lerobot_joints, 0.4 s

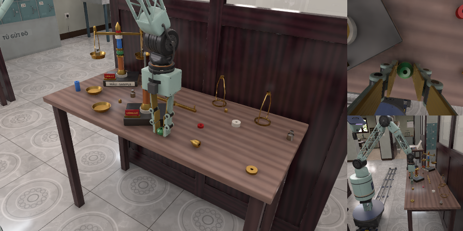R joints 19 38 113 0 28 -10, 693 -230 789, 0 0 -100, -15 -99 0, 34. Torso joints 11. Base. Camera -106 -638 1365, 79 35 -50, 42 -91 2
{"j1.pos": 19.1, "j2.pos": 38.5, "j3.pos": 113.3, "j4.pos": -0.1, "j5.pos": 28.3, "j6.pos": -10.1, "grip.pos": 19, "t1.pos": 11.2, "forward.pos": 0.0, "left.pos": 0.0, "turn_left.pos": 0.0}

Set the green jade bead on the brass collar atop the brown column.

{"j1.pos": 19.0, "j2.pos": 37.4, "j3.pos": 113.1, "j4.pos": -0.1, "j5.pos": 29.5, "j6.pos": -10.0, "grip.pos": 18, "t1.pos": 11.2, "forward.pos": -0.1, "left.pos": -0.1, "turn_left.pos": 0.0}
